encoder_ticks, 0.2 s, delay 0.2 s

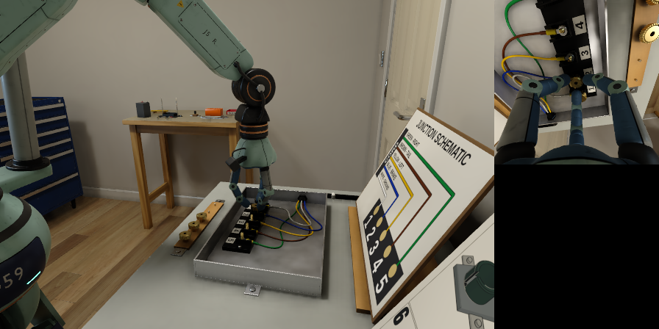R joints -30 39 92 -5 43 -103, 462 278 45, 0 1 -100, -73 69 0, 23, tips 0 -20 146, 17 10 147, -17 10 146. Torso joints 290. Base. Camera 622 -348 343, -26 91 -31, 96 26 -3
1706,2492,3092,1994,2538,874,23,0,-20,146,17,10,147,-17,10,146,290,0,0,2048

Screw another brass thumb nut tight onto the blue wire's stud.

1705,2497,3091,1991,2537,288,23,0,-20,146,17,10,147,-17,9,146,290,0,0,2048
